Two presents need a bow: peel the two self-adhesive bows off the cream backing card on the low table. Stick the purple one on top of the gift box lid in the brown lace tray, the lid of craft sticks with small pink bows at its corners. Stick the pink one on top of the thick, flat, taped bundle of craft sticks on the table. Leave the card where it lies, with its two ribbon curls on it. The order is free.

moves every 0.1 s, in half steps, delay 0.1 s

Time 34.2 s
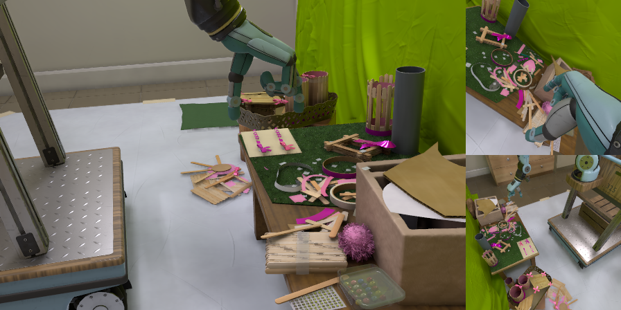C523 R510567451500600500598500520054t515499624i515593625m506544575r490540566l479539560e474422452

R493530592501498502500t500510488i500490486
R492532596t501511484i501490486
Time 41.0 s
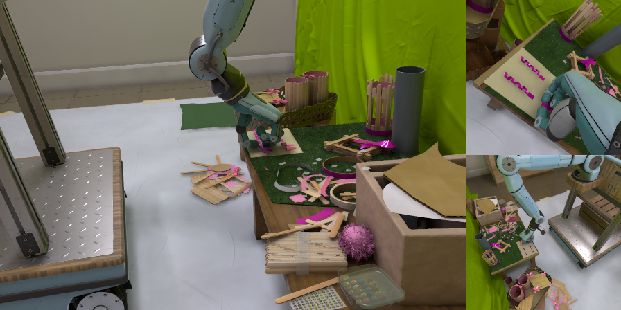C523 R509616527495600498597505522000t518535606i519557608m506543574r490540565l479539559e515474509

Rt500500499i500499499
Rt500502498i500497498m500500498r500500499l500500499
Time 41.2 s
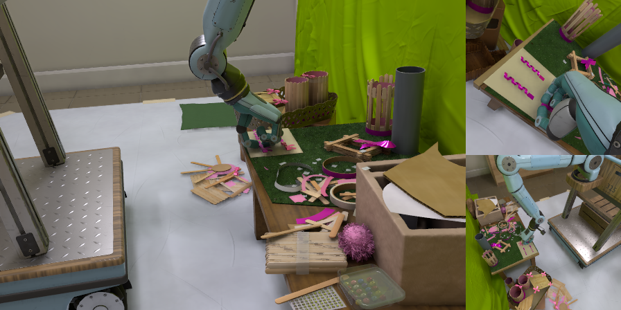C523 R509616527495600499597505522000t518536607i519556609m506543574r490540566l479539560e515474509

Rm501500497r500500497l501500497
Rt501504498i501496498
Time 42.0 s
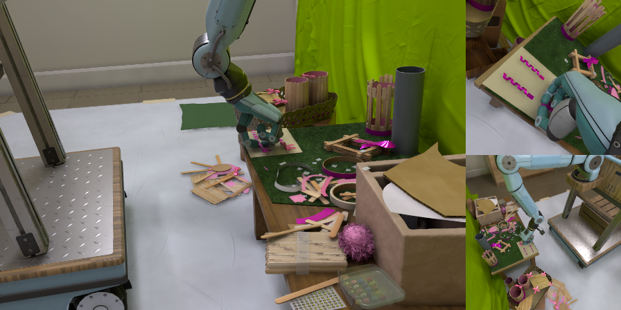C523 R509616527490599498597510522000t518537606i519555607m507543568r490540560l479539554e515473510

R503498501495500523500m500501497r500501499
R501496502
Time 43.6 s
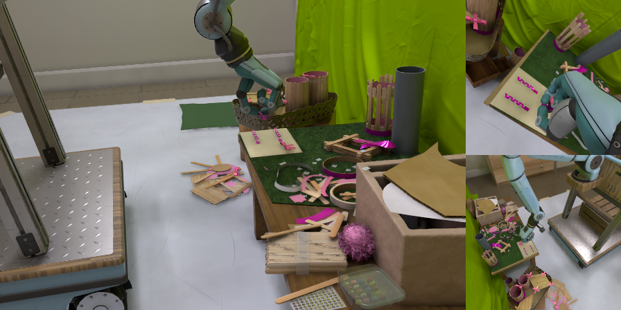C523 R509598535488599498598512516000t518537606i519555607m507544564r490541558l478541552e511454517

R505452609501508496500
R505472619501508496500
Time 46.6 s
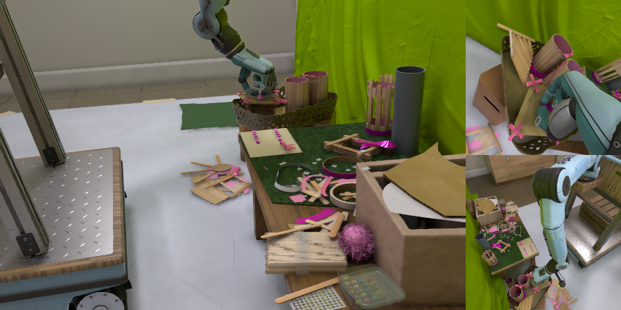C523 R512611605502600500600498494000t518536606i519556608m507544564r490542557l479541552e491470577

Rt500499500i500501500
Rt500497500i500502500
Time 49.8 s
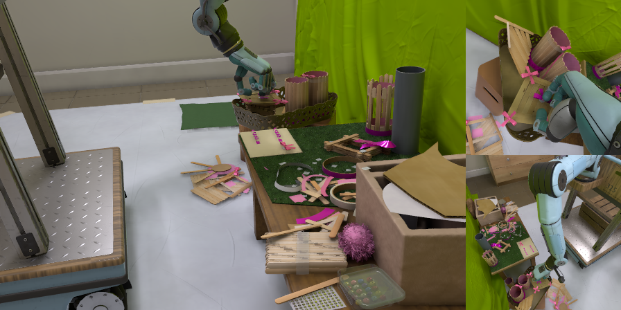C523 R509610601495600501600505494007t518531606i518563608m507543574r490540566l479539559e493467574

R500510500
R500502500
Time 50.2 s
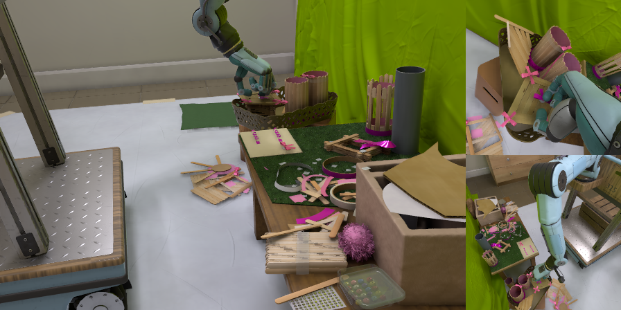C523 R509610601495600501600505494007t518531606i518563607m507543574r490540566l479539559e493467574

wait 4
Ri499501501
hold
hold
R500502500
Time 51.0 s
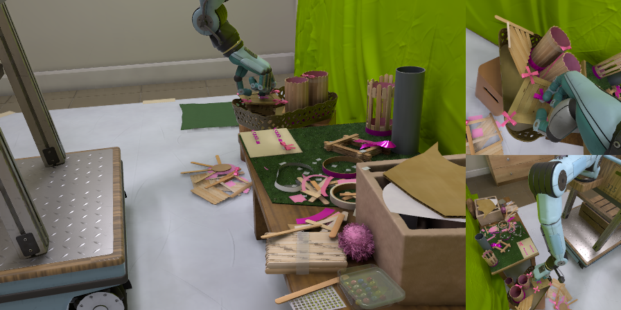C523 R509610601495600501600505494007t518531606i518563608m507543574r490540566l479539559e493467574

R500498500
R500490500
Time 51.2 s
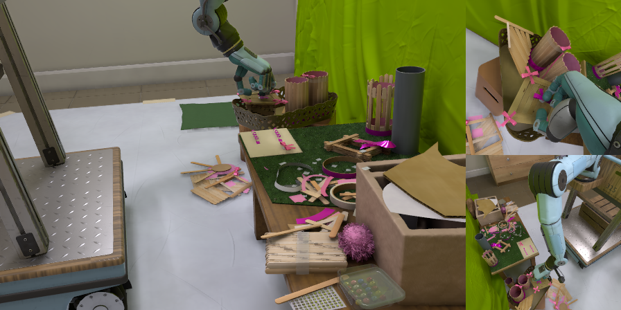C523 R509610601495600501600505494007t518531606i518563608m507543574r490540566l479539559e493467574

R502484499
R502486499i500499499
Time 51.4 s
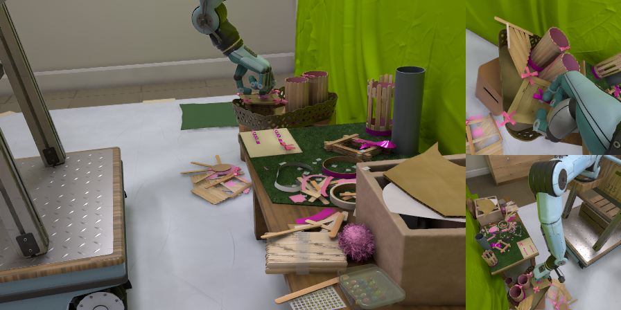C523 R509609601495600501600505494008t518531606i517564609m507543574r490540566l479539559e492466574

hold
hold
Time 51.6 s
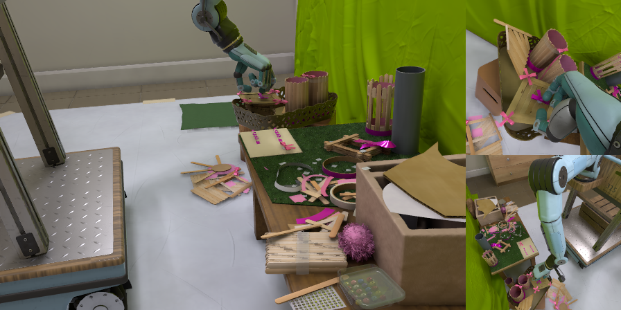C523 R509607601495600500600505494007t518531606i518564608m507543574r490540566l479539559e492464573

hold
hold
R502488499500498500500
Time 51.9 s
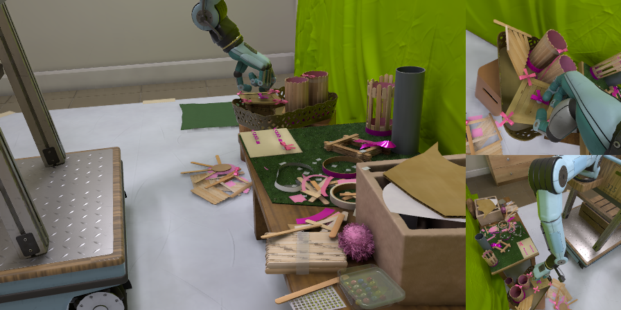C523 R509607601495600500600505494007t518531606i518563608m507543574r490540566l479539559e492464573

R501472496500496500500
R502448489500494500500
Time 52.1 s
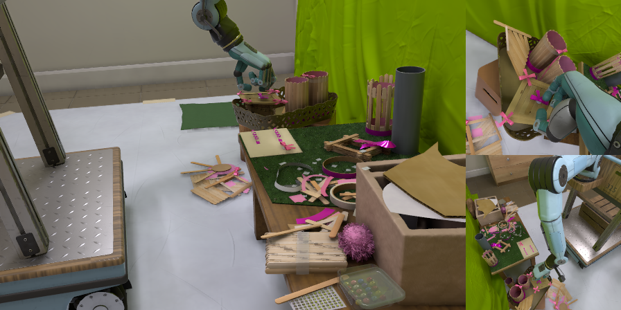C523 R509606601495600501600505495007t518531606i518563608m507543574r490540566l479539559e492463573

R502434476499492503500
R506424451500490500500
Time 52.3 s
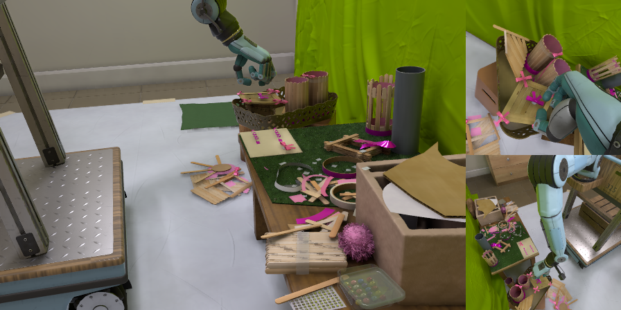C523 R509601600495600500600505496007t518531606i518563608m507543574r490540566l479539559e492459572

R508428423500490500500
R511448394500490500500
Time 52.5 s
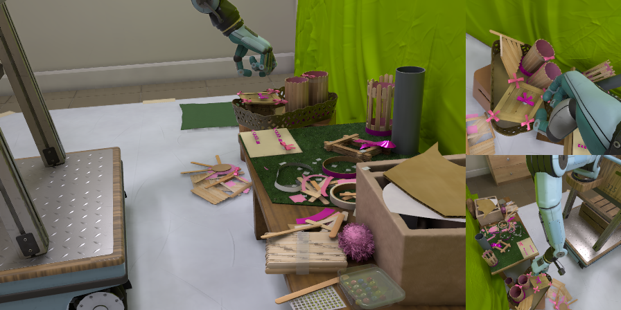C523 R509594595495600500600505499007t518531606i518563608m507543574r490540566l479539559e492452569

R514472378501490502500e539462407
R515492369499488503500e547482400
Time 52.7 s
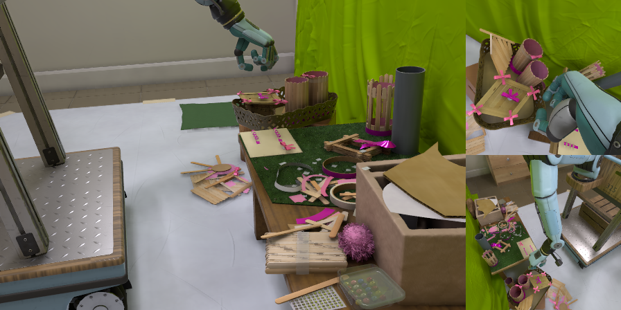C523 R510590586495600500600505502007t518531606i518563608m507543574r490540566l479539559e493446563

R515500369500488500500e549492395
R515504369500488500500e546498392
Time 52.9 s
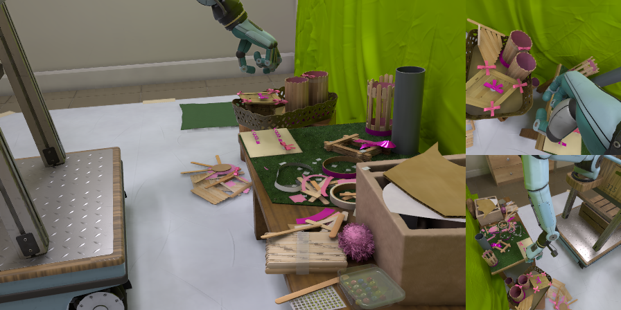C523 R512589575495600500600505506007t518531606i518563608m507543574r490540566l479539559e497444555

R514506367500488500500
R516510367500488500500
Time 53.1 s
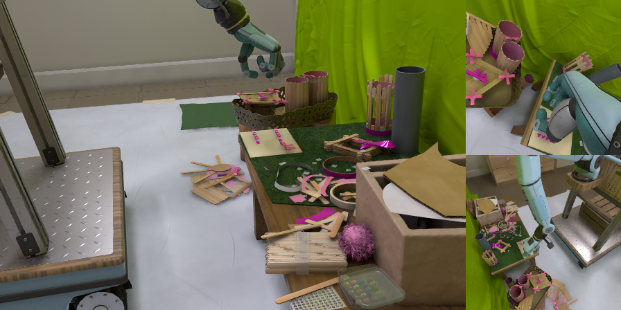C523 R513589564495600499599505509007t518531606i518563608m507543574r490540566l479539559e501444546

R515518369500488500500
R513530372501490502500
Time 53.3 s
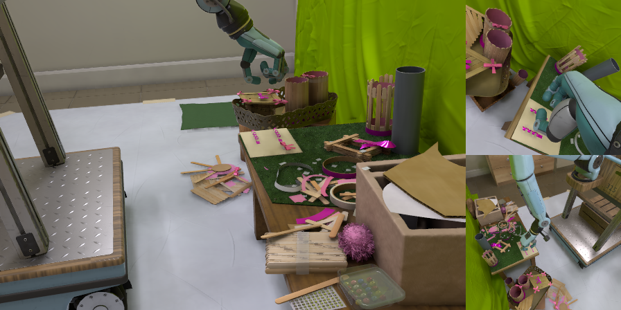C523 R514590552495600499599505513007t518531606i518563608m507543574r490540566l479539559e504444536

R513542376501490502500
R512548392500490500500
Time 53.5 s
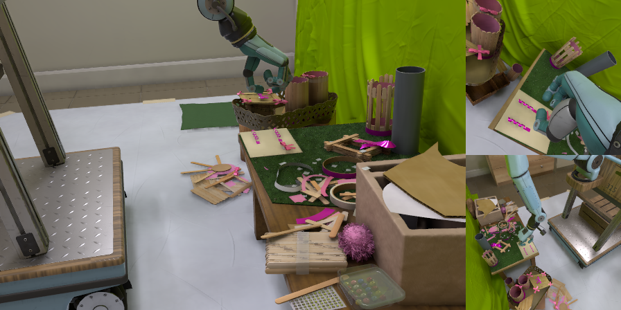C523 R515592541495600499599505516007t518531606i518563608m507543574r490540566l479539559e507446526

R510550409500490500500
R508542433500492500500
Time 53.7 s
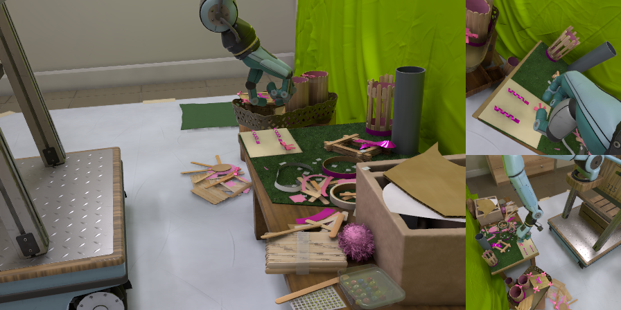C523 R516596532495600499598505519007t518531606i518563608m507543574r490540566l479539559e510450517

R506534451500494500500
R502522471
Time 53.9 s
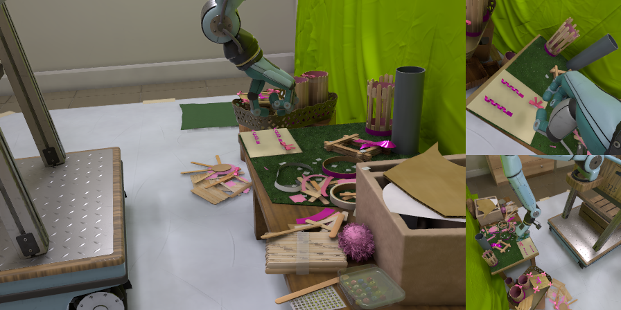C523 R516599526495600499598505522007t518531606i518563608m507543574r490540566l479539559e511454511

hold
hold
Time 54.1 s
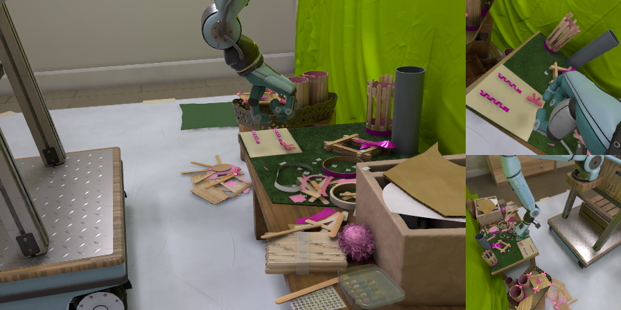C523 R516601524495600499597505523007t518531606i518563608m507543574r490540566l479539559e512456508

hold
hold
hold
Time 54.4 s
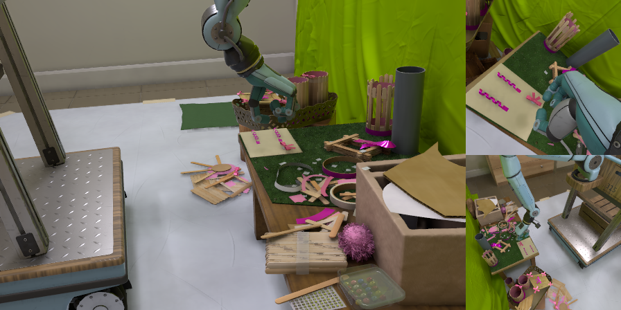C523 R516601524495600499597505523007t518531606i518563608m507543574r490540566l479539559e512456507

hold
R501504504
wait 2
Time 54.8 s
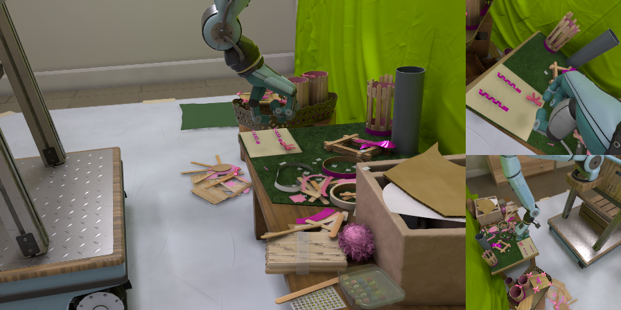C523 R516601524495600499597505523007t518531606i518563608m507543574r490540566l479539559e512456507

hold
R503508503
R506514506
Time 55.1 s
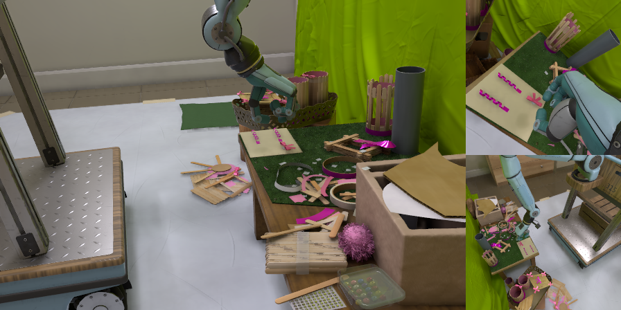C523 R516601524495600499597505523007t518531606i518563608m507543574r490540566l479539559e512456508

R512524510500498500500
R516530515
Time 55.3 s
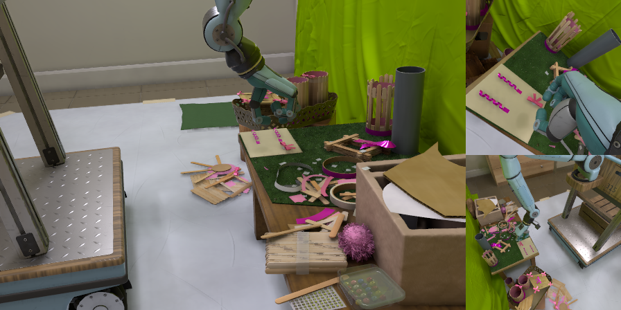C523 R517603525495600499597505523007t518531606i518563608m507543574r490540566l479539559e512457508

R522540520
R523548522500498500500
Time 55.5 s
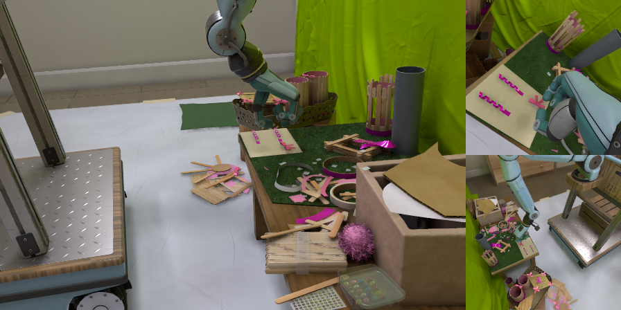C523 R519605526495600499597505523007t518531606i518563608m507543574r490540566l479539559e513459509

R519550517
R512546510
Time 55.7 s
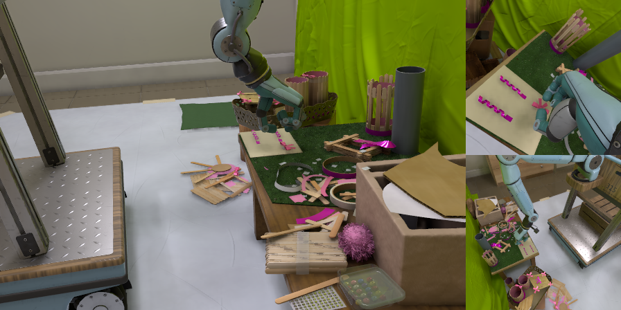C523 R520609528495600499597505524007t518531606i518563608m507543574r490540566l479539559e514463510

R506538506
R503530503t500501500i500498500
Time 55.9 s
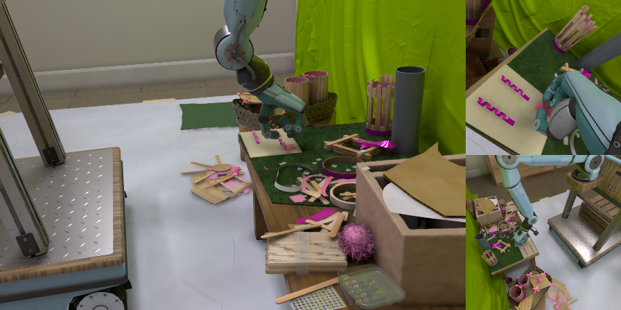C523 R521613529495600499597505524007t518531606i518563608m507543574r490540566l479539559e514466511

R502520499i500498499
Rt500504499i501496498m500500497r500500497l500501498
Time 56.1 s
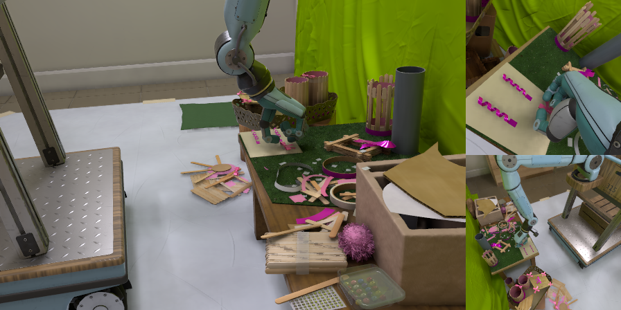C523 R522615529495600499597505524007t518531606i518562608m507543574r490540566l479539559e515469512

Rt500500501i500499500m500500501r500501500l501500500
Rt500501500i500498500m499500500r500500499
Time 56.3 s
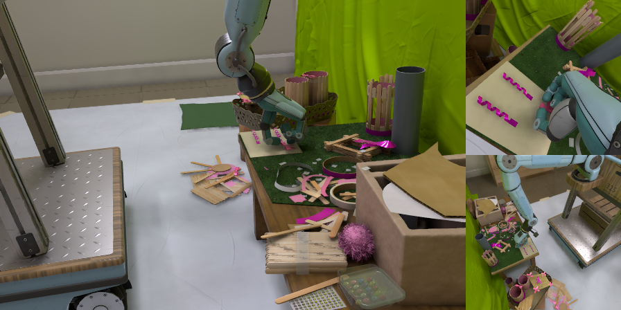C523 R522616529495600499597505524004t518533605i518560607m507543572r490540565l478539558e515470512

R500504500t500499501i500500501m500500502r500500502l500500501
Rt500503500i501497501
Rt500504500i501496500
Ri500495500
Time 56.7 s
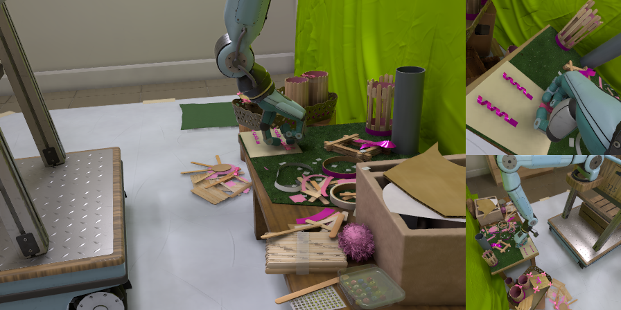C523 R522616529495600499597505524003t518533606i518560608m506543574r490540566l479539559e515470512

Rt500498500i500495500
Rt500498500i499500500
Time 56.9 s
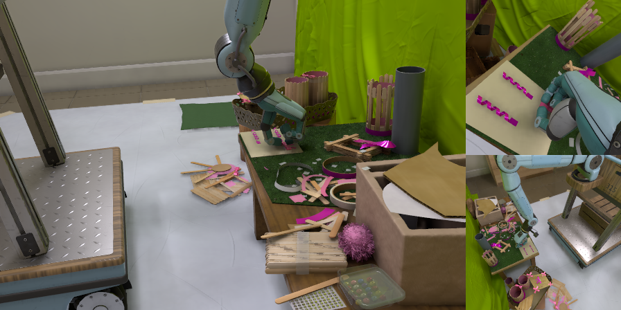C523 R522616529495600499597505524000t518536606i519557608m507543574r490540566l478539559e515470512

Rt500501499i500499499m500500499r500500499l501500499
Rt500504498i500498498m500500497r500500497l501500497
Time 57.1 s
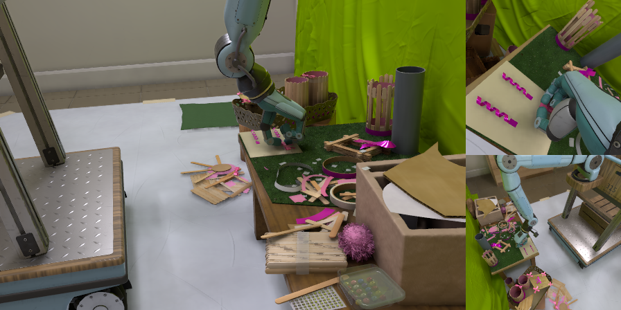C523 R522616529495600499597505524001t518534606i519556608m507543574r490540566l478539559e515470512

Rt500504498i501496498
Rm500500497r500500497
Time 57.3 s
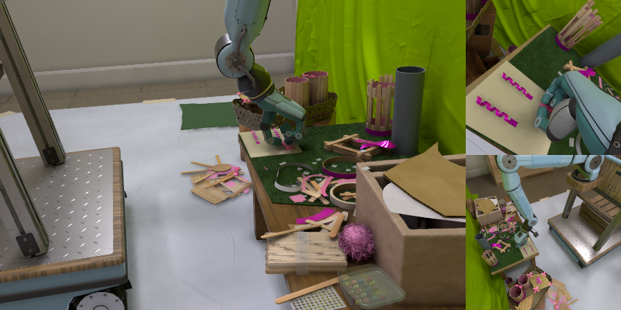C523 R522616529495600499597505524000t518535606i519555607m507543572r490540564l479539558e515470512

R502502499498498505500t500503499m500500497r500500497l500500498
R503502501497498514500m500500497l500500498
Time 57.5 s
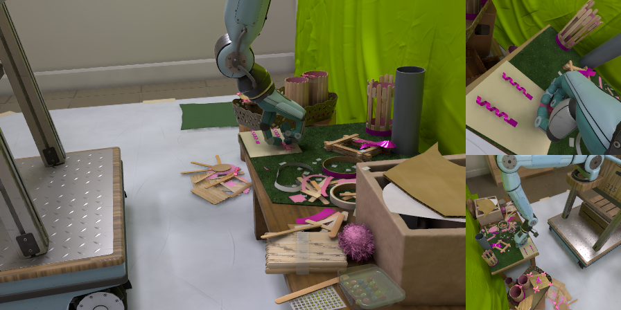C523 R522616529495600499597505524000t518536605i519555607m507543571r490540563l479539556e515470512

R504500501494500524500m500500497r500500497l500500498
R503502501493500528500m500500497r500500497l500501498
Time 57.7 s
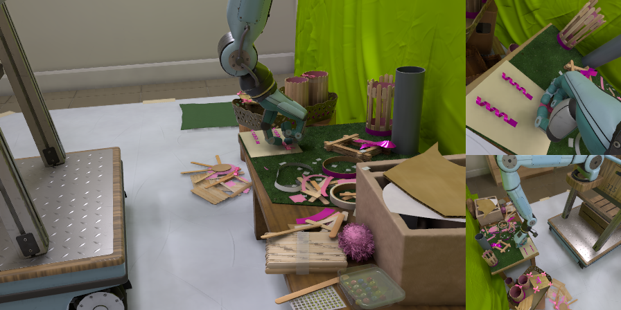C523 R522616529491600498596509525000t518536606i519555607m507543569r490540561l479539555e515469512

R503498501494500524500
R503496501t500504499m500500497r500501498l500501498
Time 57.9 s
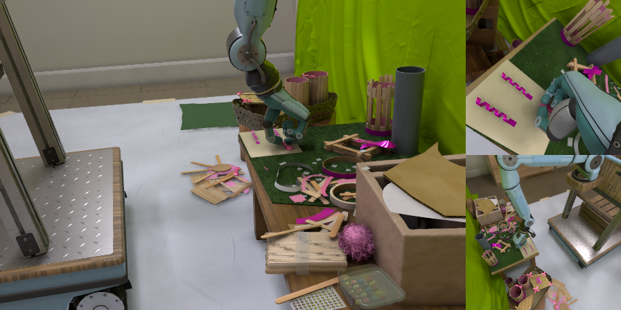C523 R522616528483598496595518524000t518536606i519555607m507543567r490540559l479540554e514467513

R500492500499500503500
R500488500501500491500
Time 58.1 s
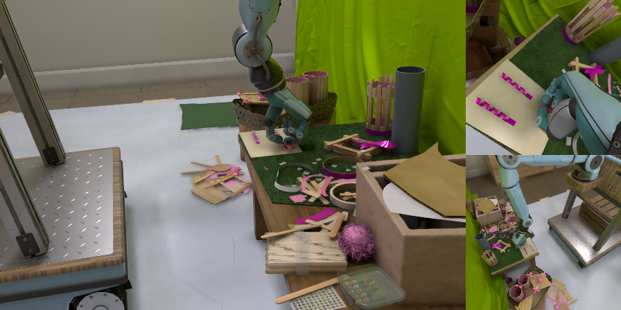C523 R521615528479598495595522524000t518536606i519555607m507544565r490540558l478541553e514465515

R498486501504500488500i500496499m500501499r499502499e502498482
R498492501503500490500e500498483
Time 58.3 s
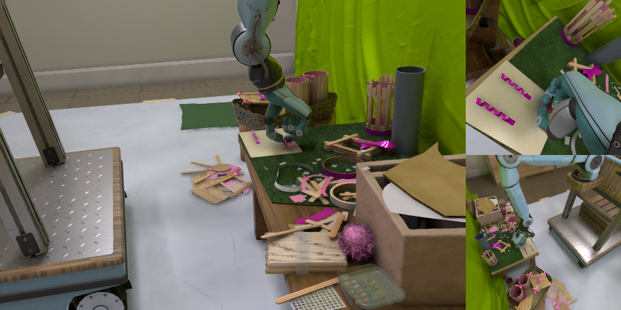C523 R522614528482598495595519524000t518537606i519555607m507544565r490541558l478541552e514464514

hold
hold
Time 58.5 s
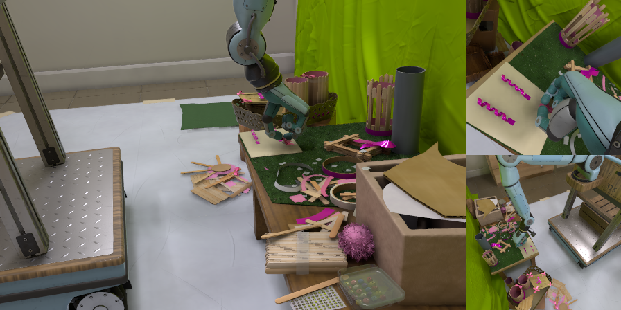C523 R521613529484599496596516525000t517537606i519555608m507544564r490542557l478541552e514464513

hold
hold
hold
